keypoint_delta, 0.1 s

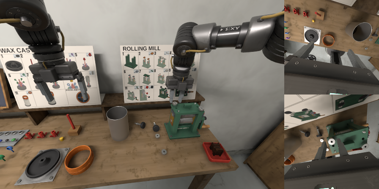R 167 298 438, 0 100 0, 100 0 5, 34. L -268 206 322, 0 100 0, 100 0 10, 110. Base. Camera 498, 0 52 85, 100 0 0

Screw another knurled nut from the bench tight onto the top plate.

R486473489503500486498500514 L499500499501499501501500500
